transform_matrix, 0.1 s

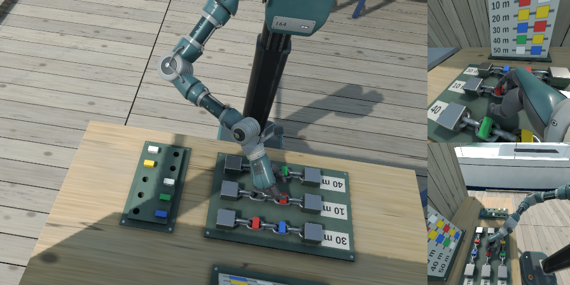R 569 54 65, 5 70 -71, 100 -2 5, 27, tips 15 17 124, 17 75 125, 6 44 74, -10 40 66, -22 39 60. Base. Camera 1002 -149 986, -52 -3 -85, -14 99 5
matrix: -0.025 0.998 0.051 0.569 0.710 -0.018 0.704 0.054 0.704 0.054 -0.709 0.065; gripper: 0.027; thumb: 0.015 0.017 0.124; index: 0.017 0.075 0.125; middle: 0.006 0.044 0.074; ring: -0.010 0.040 0.066; little: -0.022 0.039 0.060
base: 0.000 0.000 0.000

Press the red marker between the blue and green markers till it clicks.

matrix: 0.008 1.000 0.012 0.564 0.724 -0.014 0.689 0.055 0.689 0.003 -0.724 0.046; gripper: 0.029; thumb: 0.016 0.017 0.124; index: 0.011 0.078 0.126; little: -0.021 0.039 0.060
